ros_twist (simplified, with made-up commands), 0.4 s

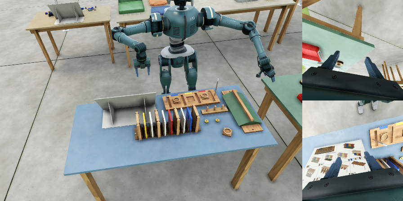R 429 -380 311, 0 0 -100, 1 100 0, 70. L 475 616 139, -7 54 -84, -99 -12 0, 78. Base. Camera 1628 -467 1203, -72 8 -69, 16 99 -5

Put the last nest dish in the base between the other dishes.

right_twist: {linear: {x: 0.000, y: 0.000, z: 0.000}, angular: {x: 0.00, y: 0.00, z: 0.00}}
right_gripper: {position: 0.070}
left_twist: {linear: {x: 0.000, y: 0.000, z: 0.000}, angular: {x: 0.00, y: 0.00, z: 0.00}}
left_gripper: {position: 0.078}
cmd_vel: {linear: {x: 0.011, y: 0.003}, angular: {z: -0.121}}
